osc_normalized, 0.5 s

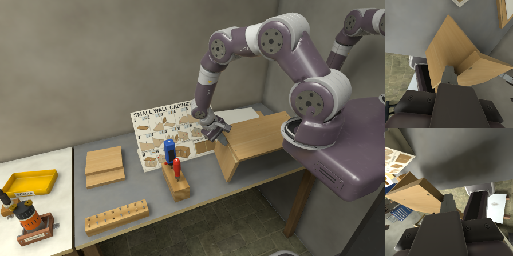R 414 -170 1021, 0 52 -85, -26 -82 -51, 0. L 417 217 1021, 0 -51 -86, 24 -84 49, 0. Base. Camera -280 644 1659, 76 -31 -57, -39 -92 -2

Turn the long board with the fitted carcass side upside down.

[0.132, 0.002, -0.101, -0.001, -0.030, -0.007, 1.00, 0.125, 0.001, -0.135, -0.010, -0.031, 0.001, 1.00, 0.000, 0.000, 0.000]
